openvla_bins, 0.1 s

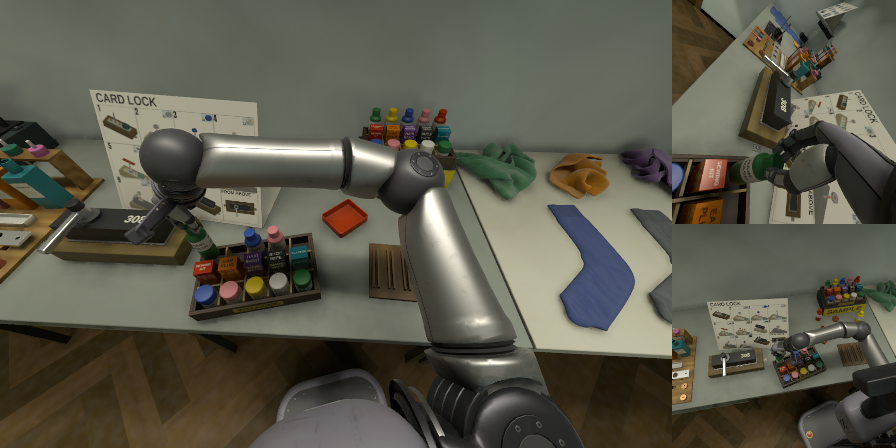R -276 4 432, 0 62 79, -86 -40 32, 15, tips 13 25 104, 20 53 105, 5 52 105, -8 36 47. Base. Head -13 52. Camera 494, 0 -62 -78

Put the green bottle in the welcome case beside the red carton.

128 132 133 132 131 132 0 128 128 128 128 128 128 128 128 128 128 128 128 128 128 128 128 128
